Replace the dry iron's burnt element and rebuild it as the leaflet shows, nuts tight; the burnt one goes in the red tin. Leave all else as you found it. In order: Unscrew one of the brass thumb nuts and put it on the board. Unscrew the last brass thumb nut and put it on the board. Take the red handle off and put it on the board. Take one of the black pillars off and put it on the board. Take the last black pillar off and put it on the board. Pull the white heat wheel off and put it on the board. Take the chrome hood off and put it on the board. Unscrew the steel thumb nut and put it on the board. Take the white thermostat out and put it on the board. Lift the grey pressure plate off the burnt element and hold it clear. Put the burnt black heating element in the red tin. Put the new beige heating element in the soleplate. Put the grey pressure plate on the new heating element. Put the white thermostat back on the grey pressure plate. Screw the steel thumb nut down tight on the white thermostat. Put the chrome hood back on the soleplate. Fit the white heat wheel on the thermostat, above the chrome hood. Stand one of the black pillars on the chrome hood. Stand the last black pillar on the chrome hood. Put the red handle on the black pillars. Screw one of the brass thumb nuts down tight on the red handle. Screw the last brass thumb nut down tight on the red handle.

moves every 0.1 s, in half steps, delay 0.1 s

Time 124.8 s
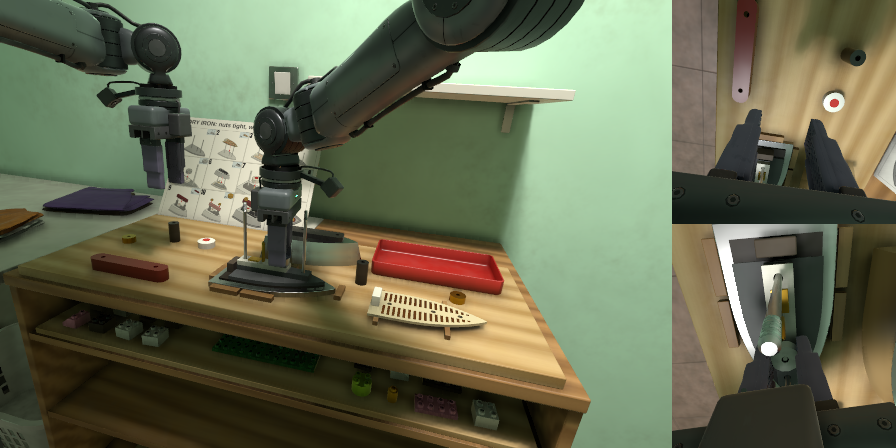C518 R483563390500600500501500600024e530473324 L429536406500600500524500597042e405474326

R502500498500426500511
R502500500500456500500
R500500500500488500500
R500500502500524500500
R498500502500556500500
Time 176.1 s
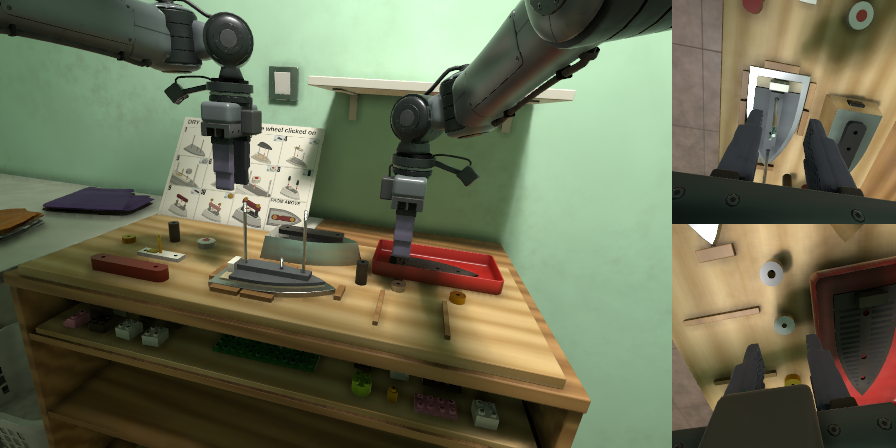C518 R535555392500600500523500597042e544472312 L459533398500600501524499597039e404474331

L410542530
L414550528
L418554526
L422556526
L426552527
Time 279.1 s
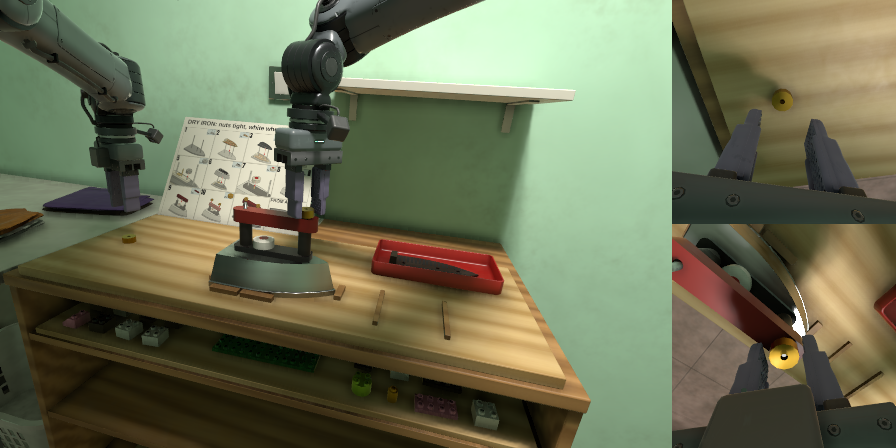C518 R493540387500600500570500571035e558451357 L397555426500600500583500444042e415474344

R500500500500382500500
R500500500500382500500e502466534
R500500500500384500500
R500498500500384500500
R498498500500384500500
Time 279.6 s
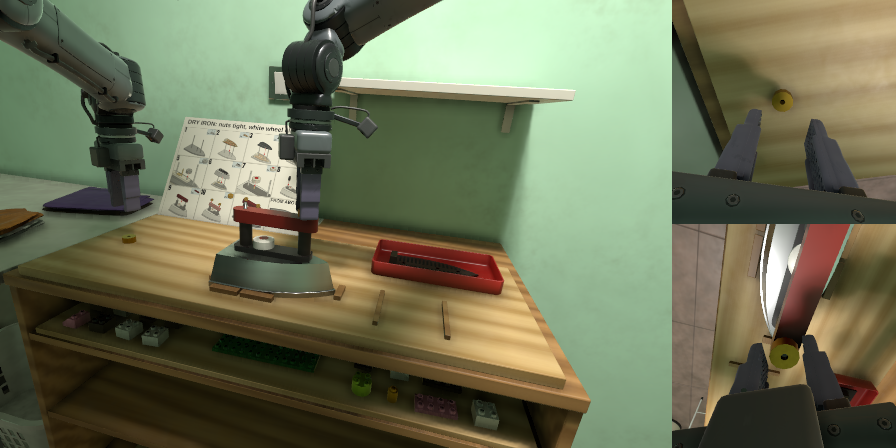C518 R493540387500600500467500594035e558442366 L397555426500600500583500444042e415474344

R498500500500382500500
R500500500498382500500
R500500500498384500500
R500500502500384500500
R500500500500382500500
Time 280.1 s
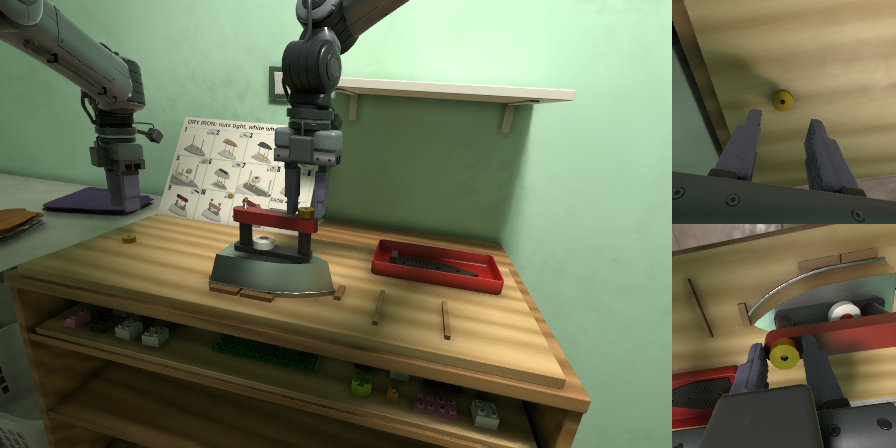C518 R493540387500600500401500511035e556433374 L397555426500600500583500444042e415474344

R500500500500382500500
R500500500500382502500
R500498498500384500500
R500498500500384500500
R500500500500382500500
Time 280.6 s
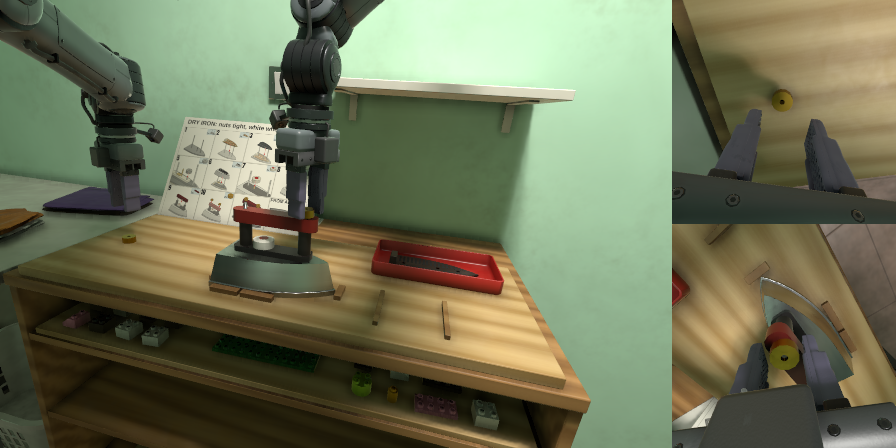C518 R493540387500600500447500415035e551423381 L397555426500600500583500444042e415474344

R502500500500384500500e483478515
R500500500498384500500e496494504
R500500498498384500500e494494504
R500500500500390500465
R500500500500430500500
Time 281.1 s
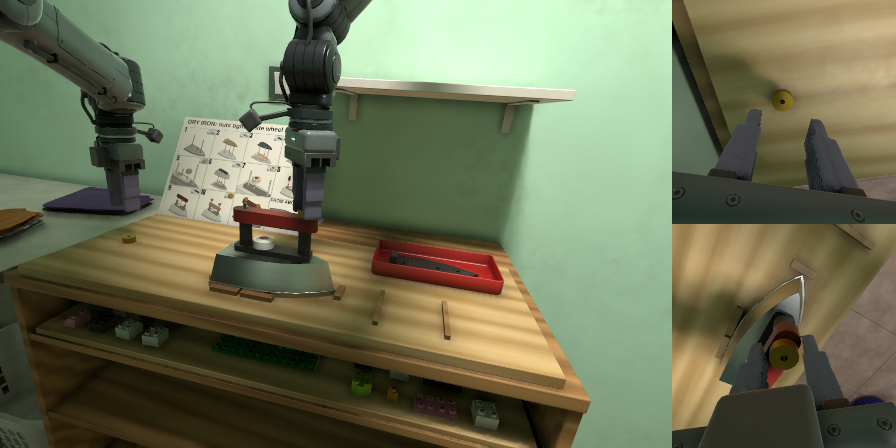C518 R493540387500600500552500415035e546418385 L397555426500600500583500444042e415474344

R500500502500476500500
hold
hold
hold
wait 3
R500500498500550500500e534536478
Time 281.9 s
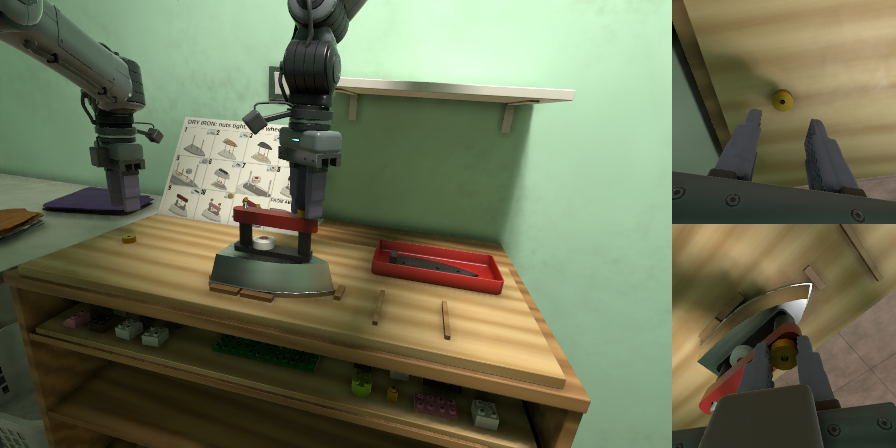C518 R493540387500600500569500427026e544415387 L397555426500600500583500444042e415474344

R500500498500600500500
R500500500500616500500
R498500500500616500500
R498500500500618500500
R498500500500618500500
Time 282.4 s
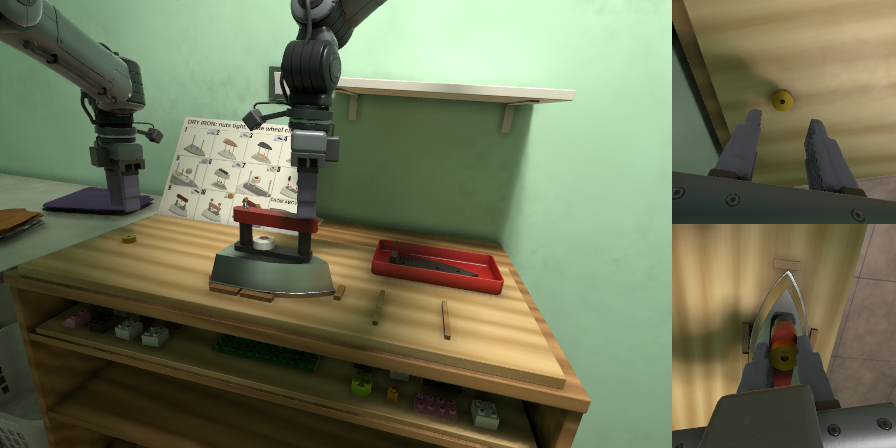C518 R493540387501600500494500400026e552426380 L397555426500600500583500444042e415474344

R498500500500618500500
R498500502502618500500
R500500502502616500500
R500500502500616500500
R500500502500618500500e508526475
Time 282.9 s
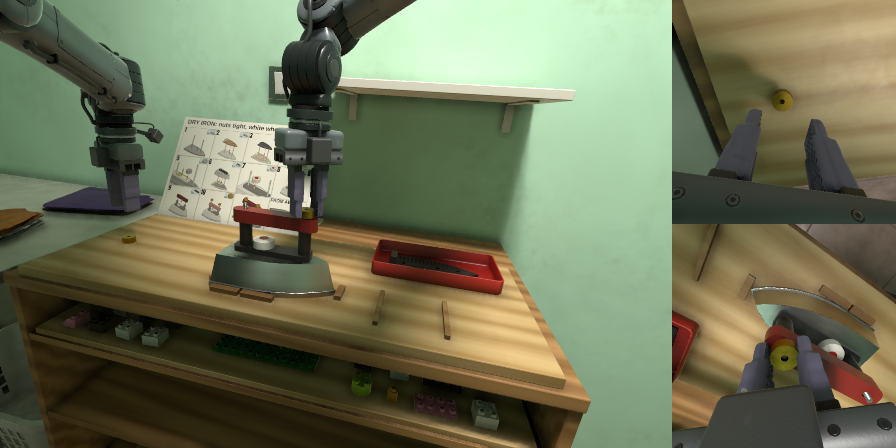C518 R493540387500600500407500462026e557437371 L397555426500600500583500444042e415474344

R500500502502618500500
R500500502502616500500
R500500502500616500500
R500500502500618500500
R500500502500618500500
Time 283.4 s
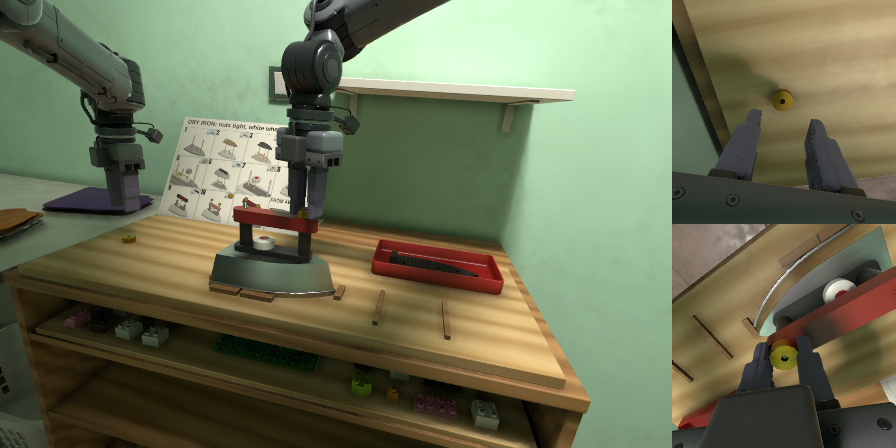C518 R493540387500600500425500567026e558445363 L397555426500600500583500444042e415474344

R502500502500618500500e498526474
R502500502500618500500
R502500502500618500500
R502500500500616500500
R502500500500616500500
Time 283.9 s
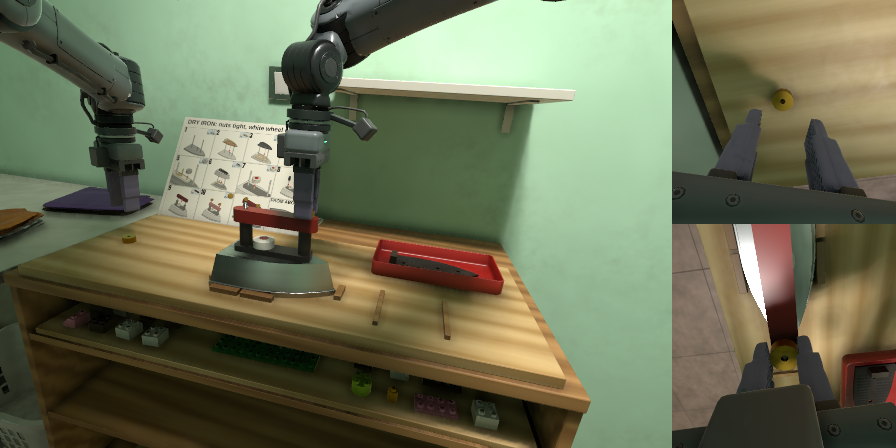C518 R493540387500600500528500596026e557453354 L397555426500600500583500444042e415474344

R500500500500618500500
R500500500500618500500
R500500500500616500500
R500500500500616500500
R500500500500610500500e482518475
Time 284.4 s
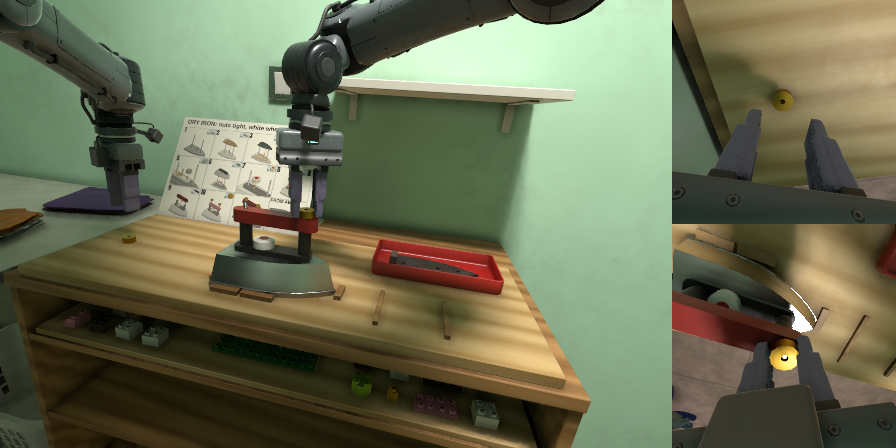C518 R493540387500600500599500516026e553461345 L397555426500600500583500444042e415474344

R500500500500576500500
R500500498500536500510
R500500498500514500509
hold
R500498500500492500500
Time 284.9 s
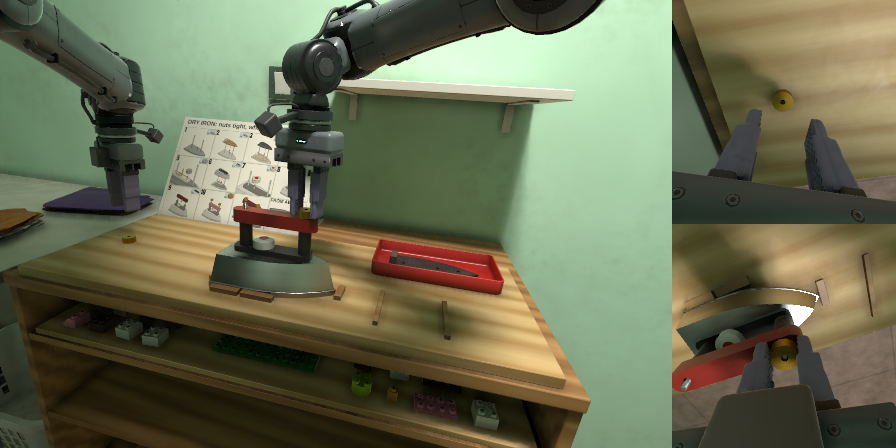C518 R493540387500600500591500458031e550464341 L397555427500600500583500444042e415474344

R500498502500478500500
R498498502500440500500e525470542
R498500500500402500500e543440577
R504500502500386500500e535440571
R504500500498384500500
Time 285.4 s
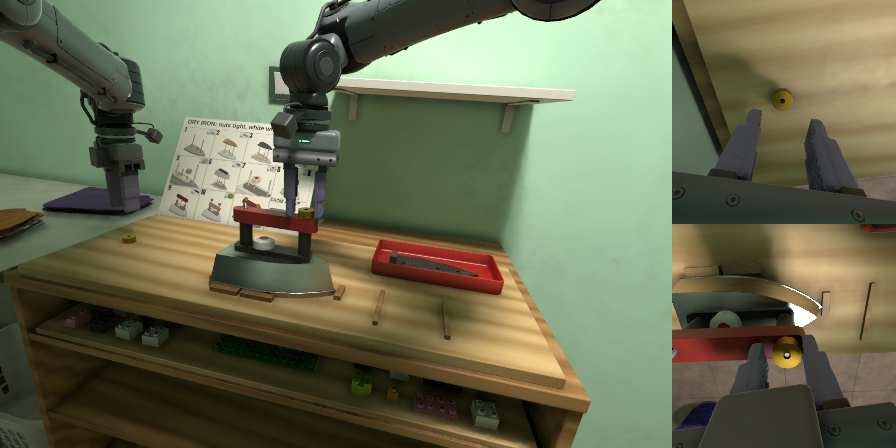C518 R493540387500600501600500500035e555457350 L397555426500600500583500444042e415474344

R500500498498382500500
R500500500500382500500
R500500500500384500500e508466535
R500500500500384500500
R500500502500382500500
